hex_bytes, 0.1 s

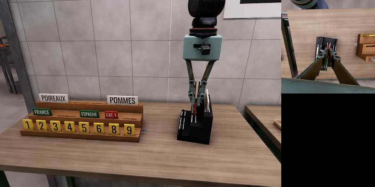R 209 295 647, 0 100 0, -96 0 28, 5. Base. Camera 455, -1 38 93, 100 2 0

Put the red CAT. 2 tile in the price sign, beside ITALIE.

801800833800800800FFF800800800
